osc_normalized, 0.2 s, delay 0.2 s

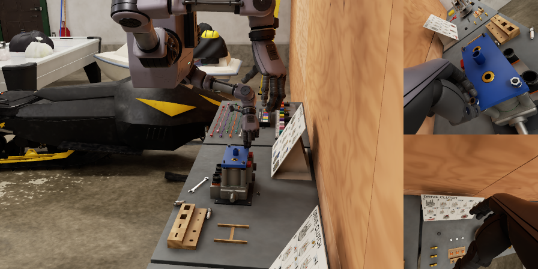R 377 -456 1452, -40 23 -89, 71 -54 -46, 96, tips 15 -12 123, 26 105 124, 5 106 125, -16 106 122, -40 102 103. L 279 376 990, 0 1 -100, -16 99 1, 14, tips 15 -32 124, 22 -63 126, 5 -60 125, -12 -41 58, -27 -39 52. Base. Camera 432 -1629 1753, -17 93 -33, 99 17 -2

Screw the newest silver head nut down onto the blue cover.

[0.000, 0.000, 0.000, 0.000, 0.000, 0.000, -1.00, 0.000, 0.000, 0.000, 0.000, 0.000, 0.000, 0.000, 0.000, 0.000, 0.000, 0.000, 0.000, 0.000, 0.000, 0.000, 0.004, -0.006, 0.004, -0.011, -0.009, 0.586, 0.70, 0.000, 0.000, 0.000, 0.000, 0.000, 0.000, 0.000, 0.000, 0.000, 0.000, 0.000, 0.000, 0.000, 0.000, 0.000, 0.000, 0.000, 0.000]
